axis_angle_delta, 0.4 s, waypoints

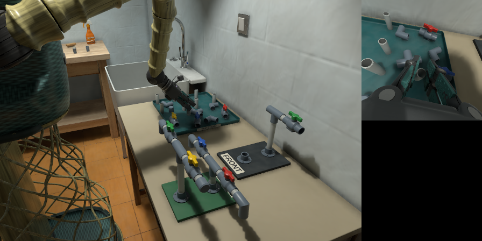R 727 79 90, 69 -15 -71, -21 -98 0, 21. Base. Camera 278 -1031 653, 30 82 -48, 94 -35 -2

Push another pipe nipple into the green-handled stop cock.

position: 0.7 -5.8 6.7; rotation: 0.84 0.30 -0.46 12.9; gripper: 0.0
base: 0.0 0.0 0.0
